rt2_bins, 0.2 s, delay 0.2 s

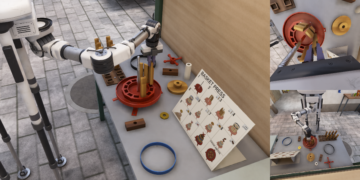R 779 -90 977, 0 0 -100, 100 0 0, 11. Base. Camera 292 -1204 1798, 25 72 -64, 94 -34 -1

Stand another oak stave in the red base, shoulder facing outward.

0 128 127 127 128 128 128 254 128 128 128
